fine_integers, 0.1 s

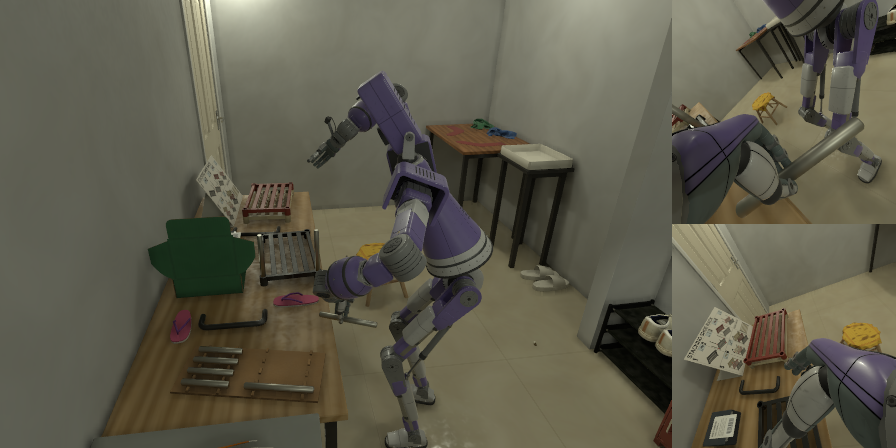R 477 -239 422, 74 26 -62, 4 -93 -35, 96, tips 15 -12 123, 21 106 124, 4 106 125, -13 107 122. L 276 307 53, 0 0 -100, 22 98 0, 14, tips 15 -32 125, 21 -61 125, 4 -60 125, -12 -60 122. Base. Camera 115 1445 955, 14 -89 -43, -99 -15 -1
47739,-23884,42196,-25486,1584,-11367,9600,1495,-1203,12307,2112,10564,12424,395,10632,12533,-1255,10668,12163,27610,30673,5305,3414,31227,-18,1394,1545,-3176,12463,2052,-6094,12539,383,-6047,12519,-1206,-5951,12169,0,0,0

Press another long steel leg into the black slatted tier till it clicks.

47721,-23802,42219,-25499,1586,-11373,9600,1492,-1200,12307,2112,10562,12425,393,10631,12533,-1256,10666,12164,27589,30731,5310,3408,31217,-24,5,1490,-5892,11429,1987,-4555,11950,424,-5286,12167,-1159,-5551,12045,-2276,-3082,-725
